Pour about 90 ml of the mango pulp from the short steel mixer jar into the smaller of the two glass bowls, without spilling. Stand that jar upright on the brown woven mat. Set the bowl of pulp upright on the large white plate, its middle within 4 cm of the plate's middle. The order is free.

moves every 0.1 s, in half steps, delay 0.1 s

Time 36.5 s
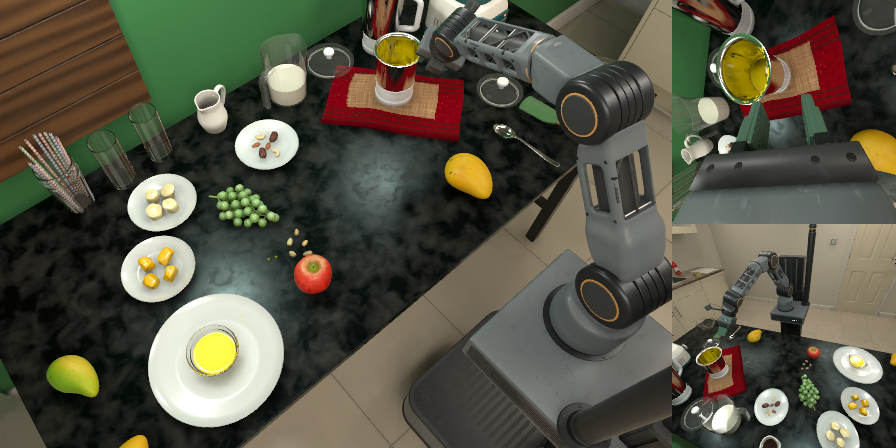C559 R559707483496582557591527469041e599640384

hold
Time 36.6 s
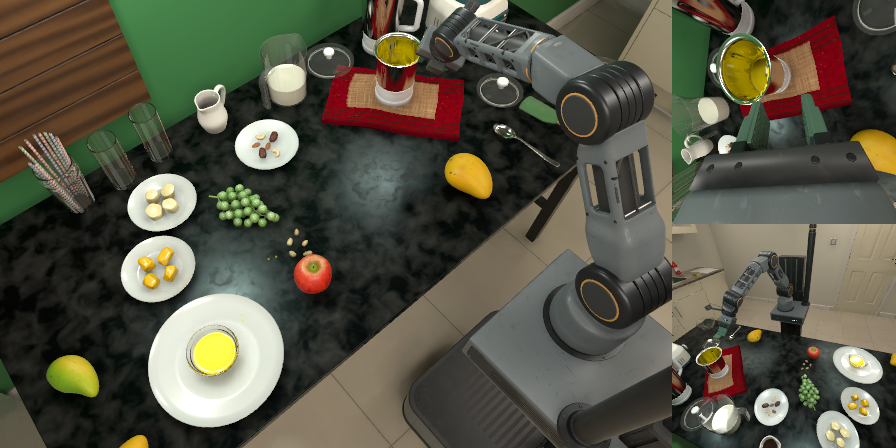C559 R559707483496582557591527469041e599640384

done
